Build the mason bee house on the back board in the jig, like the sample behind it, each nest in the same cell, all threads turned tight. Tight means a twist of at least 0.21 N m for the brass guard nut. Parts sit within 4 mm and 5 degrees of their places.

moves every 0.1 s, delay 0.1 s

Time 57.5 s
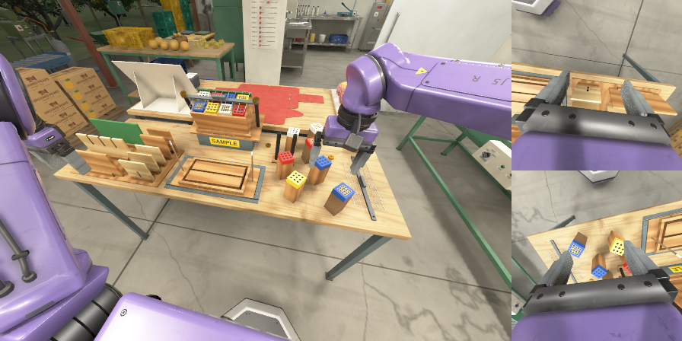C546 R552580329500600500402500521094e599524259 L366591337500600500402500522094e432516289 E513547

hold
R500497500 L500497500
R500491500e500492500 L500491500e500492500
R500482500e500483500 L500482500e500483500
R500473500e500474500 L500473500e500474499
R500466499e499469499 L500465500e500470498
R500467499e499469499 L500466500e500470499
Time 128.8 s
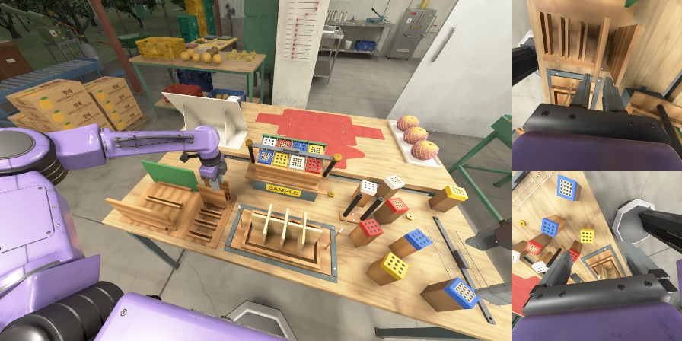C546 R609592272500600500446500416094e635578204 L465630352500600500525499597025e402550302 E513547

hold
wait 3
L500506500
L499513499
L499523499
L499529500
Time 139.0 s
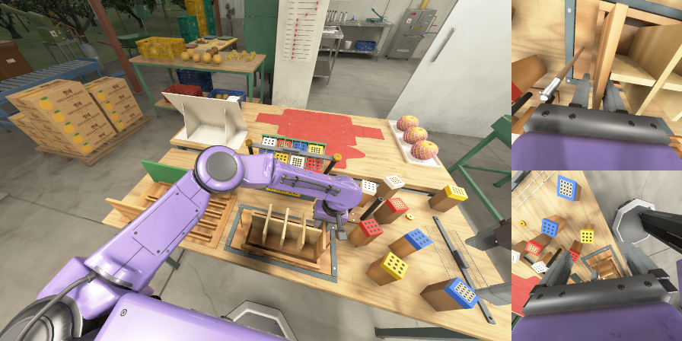C546 R609592273500600500446500416094e635578204 L561648319500600500403500525026e483563308 E513547

L500494500
L499485500
L500474500e494489501
L500463500
L497453502500502500500
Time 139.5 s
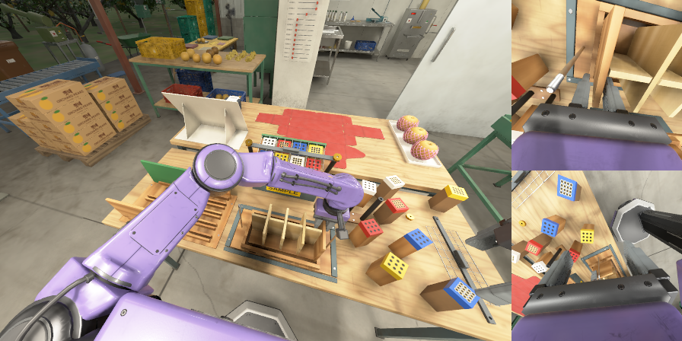C546 R609592273500600500446500416094e634578204 L561645319500600500403500525026e482562308 E513547

L492445504500504500500
L481445509500509500500e475472505
L468451516500515500500e463476511
L456464521500521500500e453484516
L449476525500525500500e449491518
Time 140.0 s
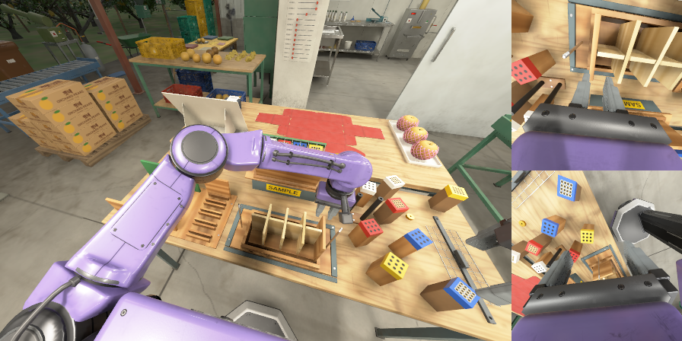C546 R609591273500600500446500416094e634578204 L555624322500600501406500535026e471550311 E513547

L446486527499526501500e447496516
L445491527499527501500e447502515
L445495527500527501500e448506513
L445496527500527501500e447508510
L445497527500527501500e449510507
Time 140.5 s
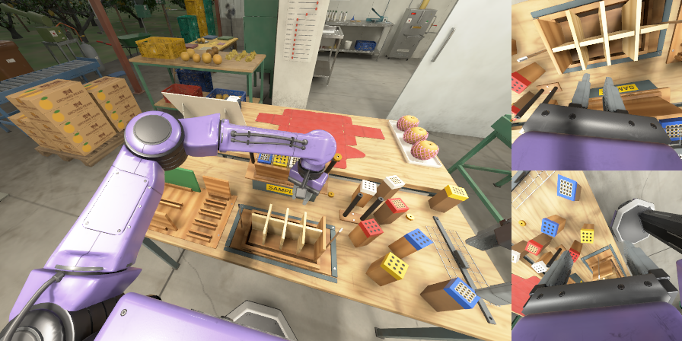C546 R609591272500600500446500416094e634578204 L537618331501600500422500562026e455550315 E513547

L445496527500526501500e451512505
L446496527500526501500
L446496526500526501500
L446496526500526501500
L446496527500526500500e456513495
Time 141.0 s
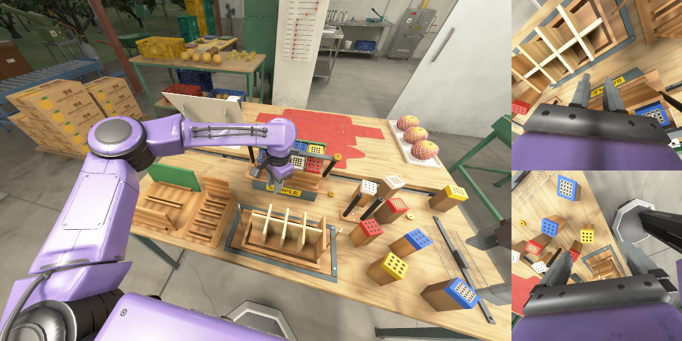C546 R609591272500600500446500416094e635578204 L514617342500600500451500587026e432554317 E513547

L446496527500526500500e459514494
L446496527500526500500e462515493
L446497527500527501500e464513491
L446498526500527501500e466514490
L446502526500527501500e467516489
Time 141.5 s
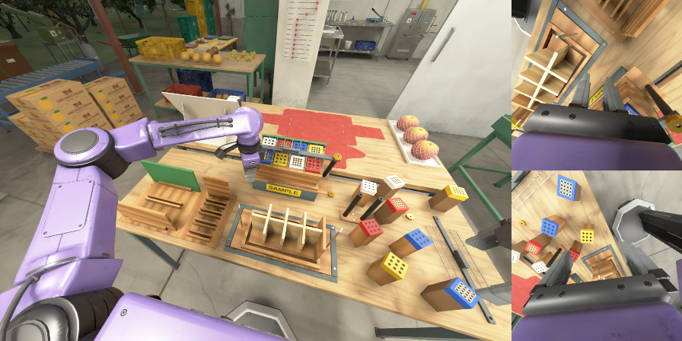C546 R609591272500600500446500416094e635578204 L495615352501600500481500598026e419559314 E513547

L446507527500526500500e469519489
L449518525500524500500
L454532523500521500500
L464540517500516501500
L477540511500511501500
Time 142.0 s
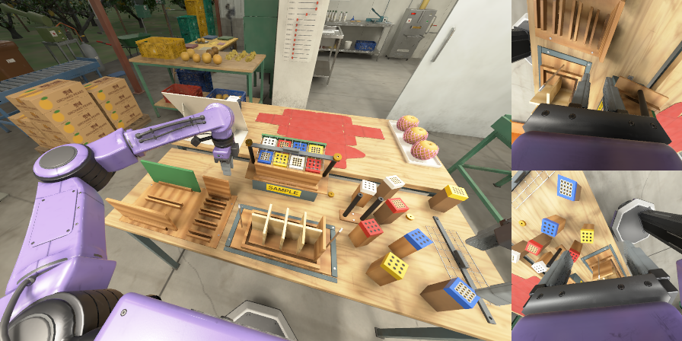C546 R609591273500600500446500416094e635578204 L473621362501600500518500598026e406568310 E513547

L489531506500507501500
hold
hold
hold
hold
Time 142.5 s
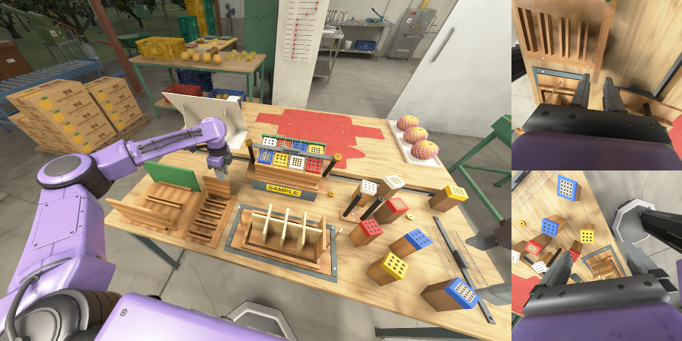C546 R609591272500600500446500416094e635578204 L469631364500600500526500597026e405571310 E513547

hold
L500500500
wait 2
L499507500
L498514500
L498524500e497513499
L499529500
L500533500
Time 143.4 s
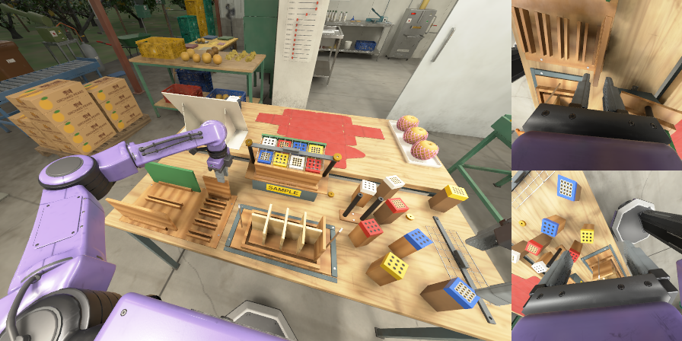C546 R609591273500600500446500416094e635578204 L468635364500600500526500597026e405574310 E513547

L500533500
L500531500
L500527499
L500518500
hold
